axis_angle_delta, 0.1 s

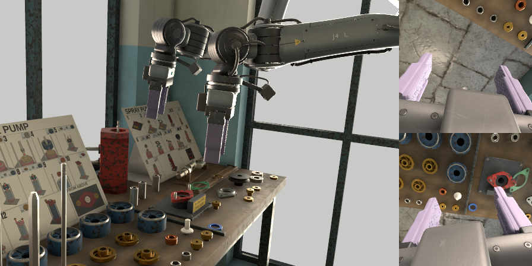R 373 23 311, 12 -1 -99, -2 -100 1, 80. L 199 276 274, 5 7 -100, -7 -100 -7, 94. Base. Camera 174 1028 452, 8 -98 -18, -99 -9 7

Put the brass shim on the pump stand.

right position: -2.2 -4.9 -2.1; rotation: -0.01 -0.85 -0.53 4.7; gripper: 5.5
left position: 0.0 0.0 0.0
base: 0.0 0.0 0.0
